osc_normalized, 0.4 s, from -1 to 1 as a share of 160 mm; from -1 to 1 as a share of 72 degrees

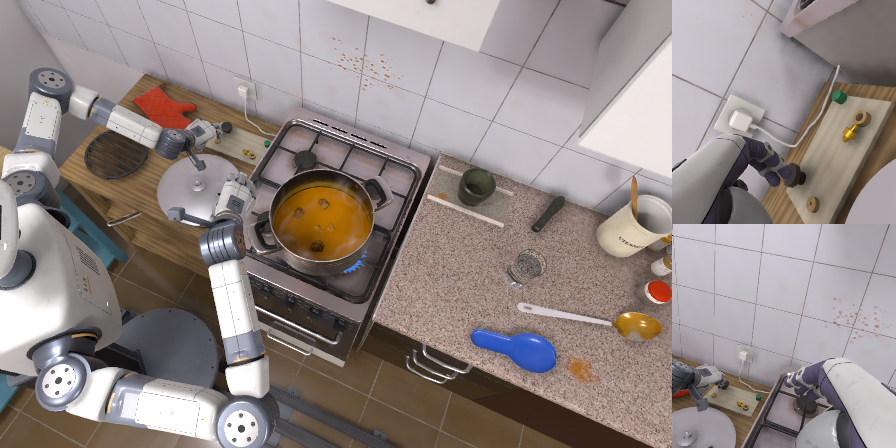R 459 37 433, -14 53 -84, 75 61 26, 96, tips 15 -12 123, 21 106 124, 4 106 125, -13 107 122, -28 104 102. L 508 474 107, 7 38 -92, -93 -31 -20, 58, tips 15 -11 125, 23 -83 126, 6 -83 125, -10 -40 66, -21 -39 60. Base. Camera 427 -516 1326, 24 38 -89, 89 -46 5

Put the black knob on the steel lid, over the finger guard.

[0.000, 0.000, 0.000, 0.000, 0.000, 0.000, -1.00, 0.000, 0.000, 0.000, 0.000, 0.000, 0.000, 0.000, 0.000, 0.000, 0.000, 0.000, 0.000, 0.000, 0.000, 0.000, 0.146, 0.160, -0.006, -0.084, -0.029, 0.206, -0.20, 0.000, 0.000, 0.000, 0.000, 0.000, 0.000, 0.000, 0.000, 0.000, 0.000, 0.000, 0.000, 0.000, 0.000, 0.000, 0.000, 0.000, 0.000]
